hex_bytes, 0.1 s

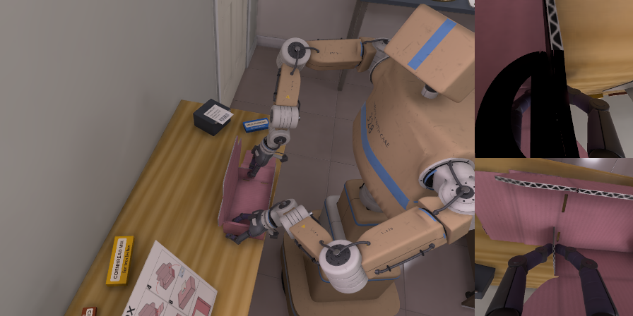R 54 1017 789, -36 93 5, -14 0 -99, 0, tips 0 -7 146, 0 8 146. L -15 1046 560, -75 65 11, -20 -6 -98, 21, tips 0 19 146, 0 -18 146. Base. Camera 1067, 0 77 64, 100 -1 0

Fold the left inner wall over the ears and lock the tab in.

7FE806802800800800FFF8008008008008008007D18057D080681E802D42800800800800800800800800800
